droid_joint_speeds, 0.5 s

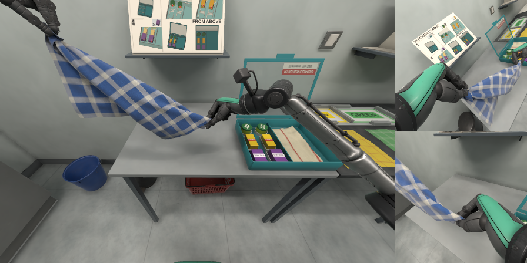R joints 57 43 -41 113 70 -65 52, 511 -34 213, -15 61 -78, 97 24 0, 0, tips 13 42 125, 24 49 125, 4 48 125, -10 43 56, -22 42 51. L joints 114 66 -59 83 107 -86 -2, 511 316 477, 12 -26 -96, -85 48 -24, 0, tips 15 -35 126, 24 -47 125, 5 -48 126, -10 -43 56, -22 -42 51. Torso joints 231. Base. Head 0 33. Camera 150 0 491, 76 0 -66, 0 -100 0

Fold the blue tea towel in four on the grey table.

[0.37, 0.12, -0.09, 0.27, -0.22, -0.66, 0.23, 1.00, 0.000, 0.000, 0.000, 0.000, 0.000, 0.000, 0.000, 0.000, 0.000, 0.000, 0.000, 0.000, 0.000, 0.000, 0.000, -0.37, 0.40, -0.06, 0.54, -0.04, 0.23, -0.02, 1.00, 0.000, 0.000, 0.000, 0.000, 0.000, 0.000, 0.000, 0.000, 0.000, 0.000, 0.000, 0.000, 0.000, 0.000, 0.000, 0.000, 0.000, 0.000, 0.000, 0.00, 0.00]
